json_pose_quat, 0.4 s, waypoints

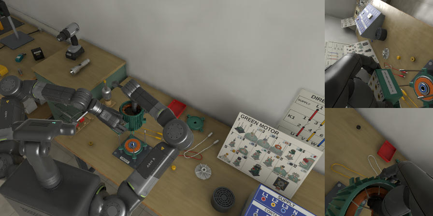R 523 -96 281, -22 3 -98, 96 -19 -22, 20, tips 20 29 124, 25 66 126, 4 63 125, -12 60 122, -28 62 109. L 393 -51 304, 47 -16 -87, 33 94 1, 56, tips 16 -10 125, 25 -81 125, 7 -81 125, -10 -43 56, -22 -42 51. Base. Camera -213 -424 1225, 64 18 -75, 32 -94 5
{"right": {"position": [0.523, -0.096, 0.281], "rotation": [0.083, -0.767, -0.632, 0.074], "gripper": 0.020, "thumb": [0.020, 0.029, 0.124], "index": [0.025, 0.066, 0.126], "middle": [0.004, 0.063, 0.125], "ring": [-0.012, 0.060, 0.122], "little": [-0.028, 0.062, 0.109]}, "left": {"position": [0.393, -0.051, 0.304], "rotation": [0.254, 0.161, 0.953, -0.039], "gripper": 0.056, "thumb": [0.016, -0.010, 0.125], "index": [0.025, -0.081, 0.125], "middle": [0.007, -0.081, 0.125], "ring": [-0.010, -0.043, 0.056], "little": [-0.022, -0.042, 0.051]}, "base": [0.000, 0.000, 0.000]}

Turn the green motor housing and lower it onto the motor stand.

{"right": {"position": [0.500, -0.101, 0.265], "rotation": [0.088, -0.749, -0.653, 0.077], "gripper": 0.005, "thumb": [0.020, 0.071, 0.100], "index": [0.020, 0.038, 0.114], "middle": [0.004, 0.052, 0.120], "ring": [-0.012, 0.061, 0.122], "little": [-0.028, 0.063, 0.109]}, "left": {"position": [0.365, -0.062, 0.284], "rotation": [0.256, 0.139, 0.956, -0.033], "gripper": 0.041, "thumb": [0.019, -0.060, 0.109], "index": [0.022, -0.052, 0.119], "middle": [0.005, -0.055, 0.117], "ring": [-0.010, -0.044, 0.056], "little": [-0.021, -0.042, 0.051]}}
